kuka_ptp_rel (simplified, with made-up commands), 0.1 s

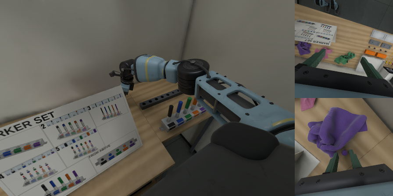R joints 114 20 -102 49 -75 65 -32, 696 -178 67, 15 22 -96, 84 -54 1, 34. L joints 4 141 41 73 134 -107 19, 464 374 490, 0 0 -100, 0 100 0, 110. Torso joints 411. Base. Head -31 42. Camera 183 -43 523, 63 -38 -67, -51 -86 0

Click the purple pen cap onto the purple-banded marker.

R: PTP_REL {A1 -1.03, A2 -0.43, A3 0.00, A4 -0.89, A5 -0.18, A6 -0.73, A7 -0.52}
